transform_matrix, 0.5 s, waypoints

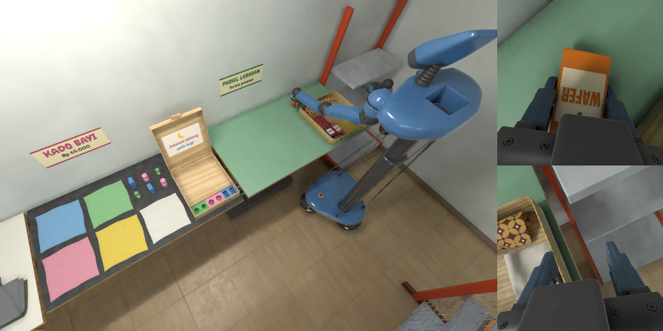R 434 -350 1050, 60 -16 -79, -26 -97 -1, 65. L 759 70 891, 34 -48 -81, -82 -58 0, 58. Base. Camera -338 1358 2323, 43 -33 -84, -54 -84 5
right matrix: 0.760 -0.260 0.596 0.434 -0.209 -0.965 -0.156 -0.350 0.616 -0.006 -0.788 1.050; gripper: 0.065
left matrix: 0.467 -0.816 0.340 0.759 -0.660 -0.577 -0.480 0.070 0.588 0.000 -0.809 0.891; gripper: 0.058
base: 0.000 0.000 0.000

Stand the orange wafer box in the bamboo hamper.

left matrix: 0.466 -0.817 0.339 0.759 -0.661 -0.576 -0.481 0.071 0.588 0.000 -0.809 0.922; gripper: 0.056
